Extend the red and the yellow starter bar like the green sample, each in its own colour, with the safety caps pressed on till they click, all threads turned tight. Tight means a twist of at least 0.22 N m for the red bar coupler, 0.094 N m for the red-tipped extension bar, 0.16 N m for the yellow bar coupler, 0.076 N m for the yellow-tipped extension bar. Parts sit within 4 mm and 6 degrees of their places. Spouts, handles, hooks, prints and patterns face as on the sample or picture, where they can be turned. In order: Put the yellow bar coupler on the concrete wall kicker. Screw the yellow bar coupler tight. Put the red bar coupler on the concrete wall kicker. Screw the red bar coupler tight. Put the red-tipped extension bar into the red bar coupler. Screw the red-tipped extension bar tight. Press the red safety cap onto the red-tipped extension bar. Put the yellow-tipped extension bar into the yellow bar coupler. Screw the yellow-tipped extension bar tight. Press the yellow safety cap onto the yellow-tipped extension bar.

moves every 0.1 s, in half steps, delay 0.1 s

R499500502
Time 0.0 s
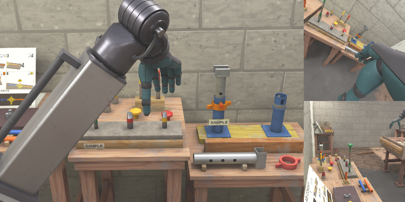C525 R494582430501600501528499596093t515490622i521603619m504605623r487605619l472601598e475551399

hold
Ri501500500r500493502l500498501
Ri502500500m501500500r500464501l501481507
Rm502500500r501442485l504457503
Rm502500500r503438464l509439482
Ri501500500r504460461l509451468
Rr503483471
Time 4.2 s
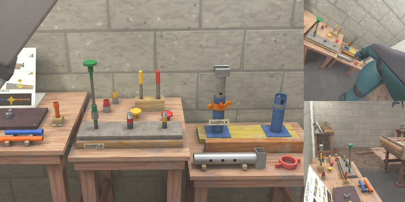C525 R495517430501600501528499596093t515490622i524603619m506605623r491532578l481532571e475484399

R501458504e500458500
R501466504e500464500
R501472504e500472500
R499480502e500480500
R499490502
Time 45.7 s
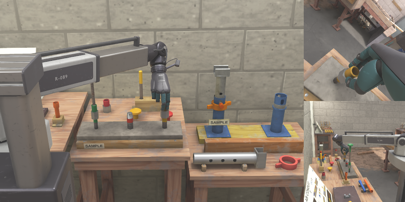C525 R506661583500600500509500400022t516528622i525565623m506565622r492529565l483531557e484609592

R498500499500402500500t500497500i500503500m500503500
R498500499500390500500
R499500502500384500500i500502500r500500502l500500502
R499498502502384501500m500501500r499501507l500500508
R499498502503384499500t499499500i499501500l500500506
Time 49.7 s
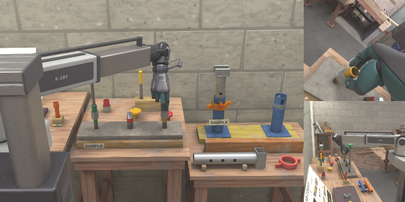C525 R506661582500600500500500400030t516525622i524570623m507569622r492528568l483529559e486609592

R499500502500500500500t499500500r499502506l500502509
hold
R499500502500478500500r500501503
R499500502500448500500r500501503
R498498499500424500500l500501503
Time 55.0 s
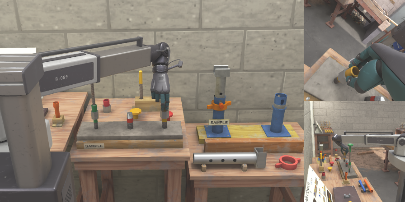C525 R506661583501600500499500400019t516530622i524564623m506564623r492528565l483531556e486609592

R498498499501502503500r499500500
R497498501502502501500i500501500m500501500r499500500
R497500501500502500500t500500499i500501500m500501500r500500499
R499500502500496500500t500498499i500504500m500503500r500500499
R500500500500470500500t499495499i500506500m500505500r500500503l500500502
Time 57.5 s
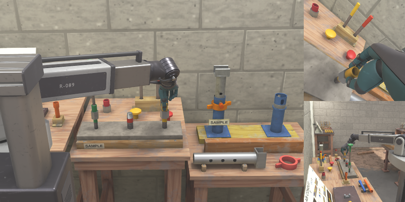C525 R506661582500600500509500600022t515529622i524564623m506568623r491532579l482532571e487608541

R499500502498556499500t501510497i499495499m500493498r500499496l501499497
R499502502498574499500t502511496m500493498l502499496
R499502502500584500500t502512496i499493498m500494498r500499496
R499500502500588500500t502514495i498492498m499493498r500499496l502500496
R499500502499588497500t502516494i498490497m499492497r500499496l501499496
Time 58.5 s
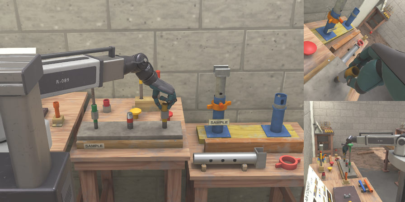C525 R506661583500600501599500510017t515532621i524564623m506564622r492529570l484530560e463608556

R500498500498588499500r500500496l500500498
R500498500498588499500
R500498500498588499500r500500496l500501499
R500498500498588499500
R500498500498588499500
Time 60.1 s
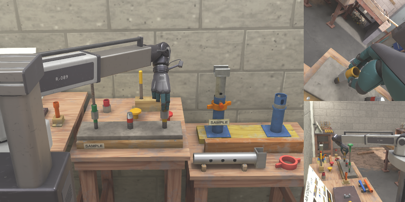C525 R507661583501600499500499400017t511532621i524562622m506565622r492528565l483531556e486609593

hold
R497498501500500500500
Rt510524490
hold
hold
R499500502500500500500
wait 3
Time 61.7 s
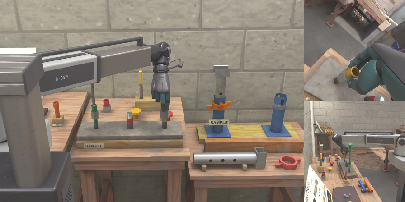C525 R507661582500600500499500400022t511529622i525564623m506566623r492528565l483531557e486609592

R497500501500490500500t500497499i499505500m500504500
R498500499500462500500m500503500
R497500501500436500500m500501500
R499500502500420500500t501498500i500501500m500501500r500500503l499501504
R500500500500414500500t503503501i500496500m501497500r499503513l499501514
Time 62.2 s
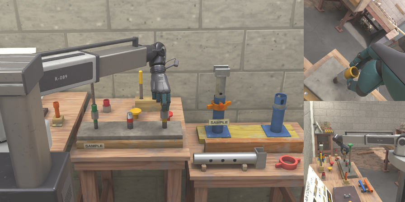C525 R506661583500600500523500403029t512526621i524569623m506570623r492528565l483531557e480609590

R500500500500412500500m501495500
R499500502500416500500i500495500
R499500502500424500500t501504500i500495499m500495500
R500500500501448498500t500501500i500495499m500495500
R499500502503480499500t500505498i500497499m500498499r500500499
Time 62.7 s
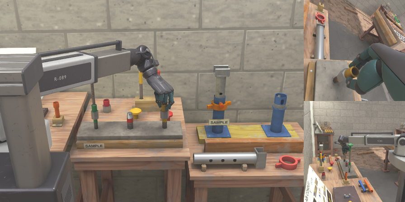C525 R506661582499600499586500449021t515528622i524564623m507564623r491531579l482532570e465609574

R499500502502514501500t500516494i499492498m499495497r500499496l501500498
R499500504500540500500t502525490i498487497m499490495l502499496
R499500504499560497500t502526490i498486497m499489495r500499496
R499498502498574499500i497486496m500489495r500499496l502499496
R500498500500582500500t506524490i497486496m500488495r500499496l501499496
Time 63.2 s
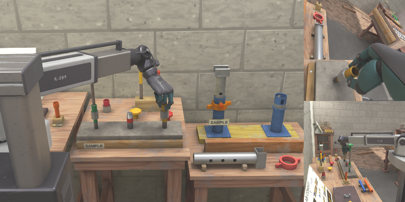C525 R506661583500600500573500432017t513531621i524563623m506563622r491531575l483531567e468609580

R498498499500584500500r500499496l501499496
R496498499499580502500t512524490m499486495r500499496l501500496
R496498501499572502500t515524490i497489497m498485494r500499496l501500497
R496498501499552502500t518524491r500499496
R497498501499526502500t519523491r500499496l500500498
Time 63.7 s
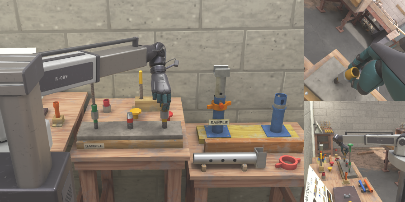C525 R507661582501600501511501401014t505533620i525561622m507563623r492529570l484530560e483609591

Rt521523490i497488496r500500496
Rt522523489r500500496l500501499
R497498503500500500500t523524489r500500496l500501499
hold
hold
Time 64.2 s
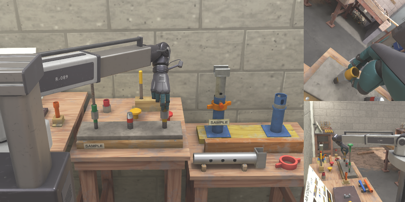C525 R507661582500600500501500400013t504534620i525560622m506563623r492528566l483531557e486609592

R497498501500504500500t512512496i497493498m500493497r500500499
Rt499500500i500499500m501500500r500500501
R497498501500506500500t500499500i500501500m500501500
hold
R497498501502504501500t502499500i500501500m499501500
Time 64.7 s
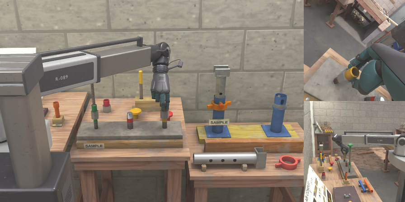C525 R506661582501600500498500400016t502532620i526562623m507565623r492528566l483531557e486609592

R499498502502504501500t502499500i500501500
Rt502494500i500505500m500505500l500500501
Rt507489501i500511500m500508500r500500503l500500506
Rt509487502i498516500m500510500r500500505l500500505
Rt508492502i498509500m500506500r500502508l500501509
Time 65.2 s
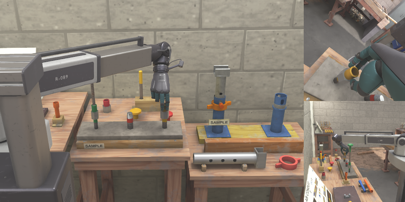C525 R506661583500600501496501400031t508525620i526570623m506571623r492528568l483531560e487609592

Rt505497501i498502500l500500504
Rr499502505l500500505
Rl500500504
R500500500t501501500r500501503l500501502
Rl500501502
Rl500501502
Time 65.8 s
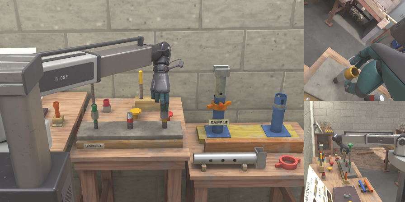C525 R506661582500600501496501400041t514520622i524575623m506575623r491531577l482531568e487609592

Rl500501503
hold
R499494502498498499500t500498500i500502500m500502500
R499486502498494499500
R494474504500486500500
R489464509500480500500
R479458518500474500500
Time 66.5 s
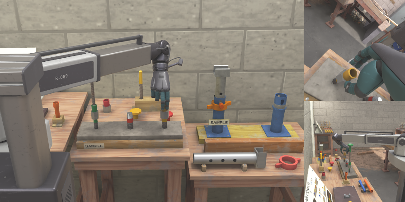C525 R506657583500600500503500400044t514518622i524577623m506577623r492531579l482532570e484605592

R468454531500468500500
R457456538501464498500
R452460543503462497500
R451464545504464495500
R450468546504464493500
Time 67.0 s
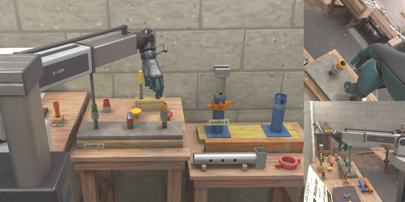C525 R497647590502600501531501405044t514518622i524577623m506577623r492531579l482532570e470597595

R450472548506464494500
R448476548506464494500
R445480549506464494500
R445482551504464493500
R446486551504464493500
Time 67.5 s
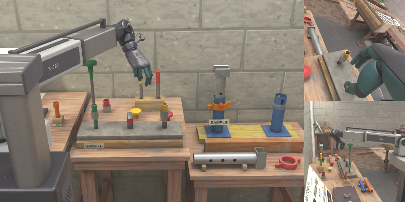C525 R484640603506600507560502420044t514518622i524577623m506577623r492531579l482532570e449591598

R446492551504464495500
R446496551504464495500
R446500553502464494500
R443506555501464496500
R443512555501464498500
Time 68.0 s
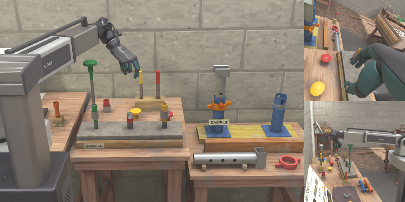C525 R469637617509599512583500445044t514518622i524577623m506577623r492531579l482532570e431590600

R446516553499464497500
R448522552497464497500
R450528553496464499500
R451532551496464501500
R453536550494464500500
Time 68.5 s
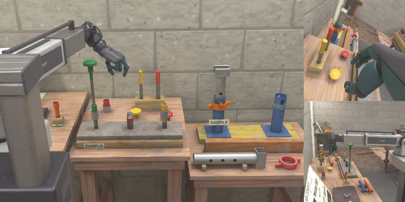C525 R453643632507599512598496478044t514518622i524577623m506577623r492531579l482532570e415596605

R454542548494464500500
R459548545493464502500
R462552542490464503500
R466560539490464503500
R469564534493464502500
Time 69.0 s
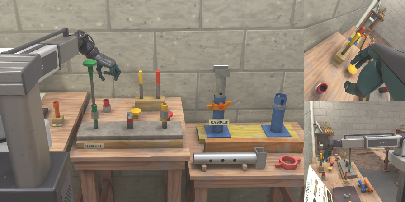C525 R443654643503600507600496508044t514518622i524577623m506577623r492531579l482532570e409604610

R476564526493466502500
R485560518493470502500
R492552512495476502500
R496540505497482501500
R499524502499488502500
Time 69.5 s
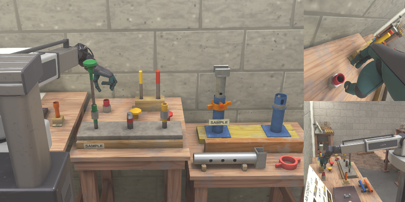C525 R437671649501600500592499538044t515518622i524577623m506577623r492531579l482532570e408618611

R500510500
hold
hold
R502514501
R504528501t501502500i500498500m500498500
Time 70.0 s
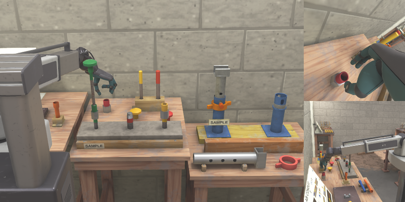C525 R437673649501600500591500542044t514518622i524577623m506577623r492531579l482532570e408619610

R504540501t500505500i500495500m500495500
R504544501m500495500
R502542501t500504500i500496500m500495500
R502536501t500503500i500496500m500495500
R500526500t500503500i500496500m500495500
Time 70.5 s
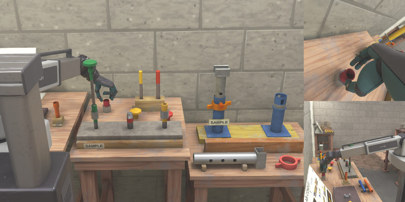C525 R437684649501600500591500542033t515523622i524572623m506571623r492531579l482532570e409629611

R500518500t500504500i500496500m500495500
Rt500499500i500496500m500495500
Ri500496500m500495500
Ri500496500m501500500
Ri500496500m500501500
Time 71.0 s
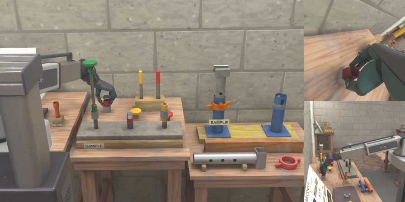C525 R437687649500600500591500541027t515523622i524565623m506564623r492531579l482532570e409631611

Ri500496499
Rt500504499i499499499m500497499
Rt501511498i499497499m500493498r500499496l500499498
Rm500494498l501499496
Ri499495499r500499496
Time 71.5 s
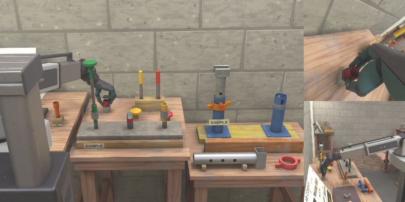C525 R437687649500600500591500541025t515524622i524564622m506564623r492531578l482532570e409631611

Rt501511497i499494499m500494498r500499496l502500496
Rt501513496i499493498m500493497r500499496l502500496
R502490501499498502500r500499496
R499478502499494502500t501514496i499492498m499492497r500499496l501499496
R487458502500490500500t501516496m499491497r500499496l500499496
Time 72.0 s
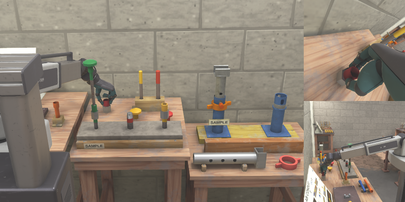C525 R437686649500600500591500542023t515525622i524563622m507563623r492530572l484531563e409630611

R472440503500486500500t502518495i499491498m499490497r500499496
R456420504500482500500t502519494i499490498m500490496r500499496l500500497
R447408505500478500500r500499496
R443404506500476500500r500500496
R443406506499476502500
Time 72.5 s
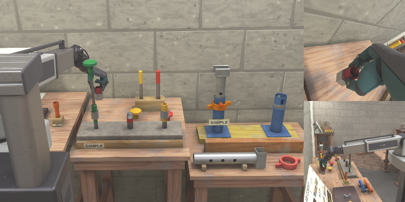C525 R427667650500600500583500556022t515526622i524563623m507563623r492528567l483530558e403616608

R443406506499476502500
R444406508500476500500
R444406508500476500500
R444406508501476503500
R442406508501476503500
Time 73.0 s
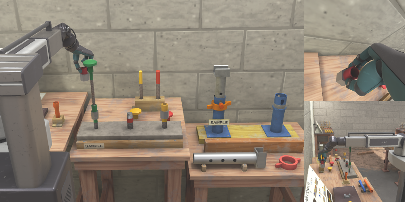C525 R412642652501600500568500573022t515526622i525563623m507563623r492528565l483531557e394595605

R442408508499476502500
R444408508499476502500
R444408510500476500500
R446406509500476500500
R446408509499476502500
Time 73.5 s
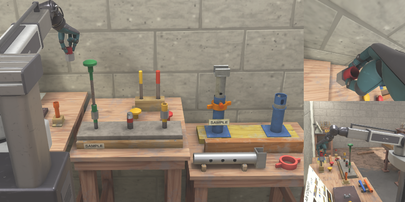C525 R396618654500600500551500586022t515526622i525563623m507563623r492528565l483531557e386574604

R451416508499478502500
R457428509499480502500
R466444507499484502500
R477460505500490500500
R490478503
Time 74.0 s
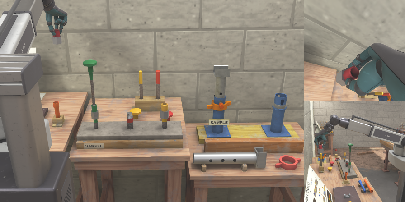C525 R384598655500600499534500594022t515526622i525563623m507563623r492528565l483531557e379555605

hold
hold
R502500501
hold
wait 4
B500499500
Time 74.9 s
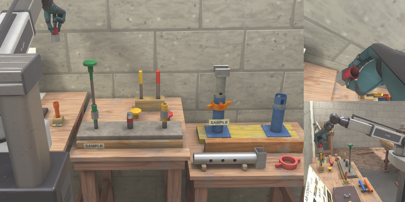C525 R384597655500600500534500594022t515526622i525563623m507563623r492528565l483531557e379554605

Rt503519494r499501497 B500495500
R504498501 B500490500
B500484500
B500479500
B500473500
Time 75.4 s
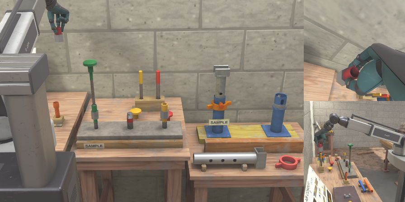C525 R390597655500600500534500594022t515526622i525563623m507563623r492529564l483531557e385554605

B500468500
B500463500
B500459501
B500454501
B500450500
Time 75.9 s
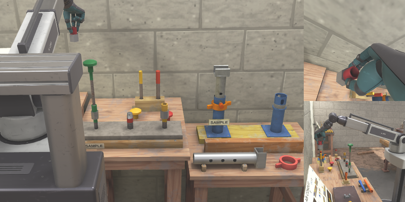C525 R407597655500600500534500594022t515526622i525563623m507563623r492529564l483531557e400554605

B500446500
B500442500
B500438501
B501435501
B501433500
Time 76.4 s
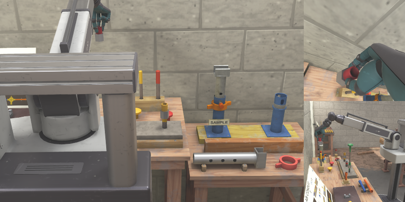C525 R438597655500600500533500594022t515526622i525563623m507563623r492529564l483531557e429554604

B500430500
B500428500
B500426501
B500425501
B500424501
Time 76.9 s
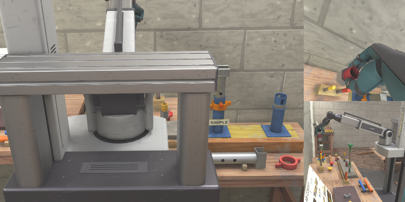C525 R475597655500600500533500594022t515526622i525563623m507563623r492529564l483531557e467554604

B500424500
B500424500
B500424500
B500425501
B500426501
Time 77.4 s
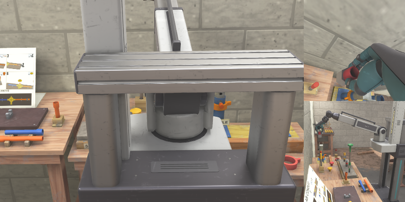C525 R516597655500600500533500594022t515526622i525563623m507563623r492529564l483531557e507554604

B500427500
B500429500
B501432501
R500498500 B501434501
B500437500
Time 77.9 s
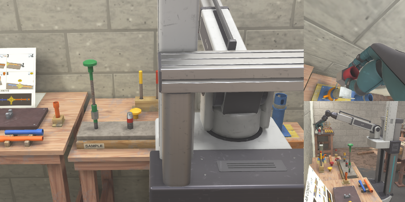C525 R553597654500600500533500594022t515526622i525563623m507563623r492529564l483531557e545555604

B500441500
B500444500
B500448500
B500452500
B500457501
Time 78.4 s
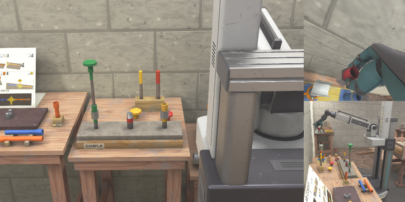C525 R583597654500600500533500594022t515526622i525563623m507563623r492529564l483531557e576555604

B500462501
B500467500
B500471500
B500476500
B500482500
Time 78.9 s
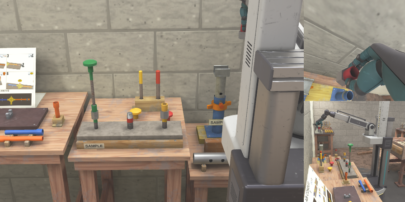C525 R603597654500600500533500594022t515526622i525563623m507563623r492529564l483531557e598555604

B500488500
B500493500
hold
hold
hold
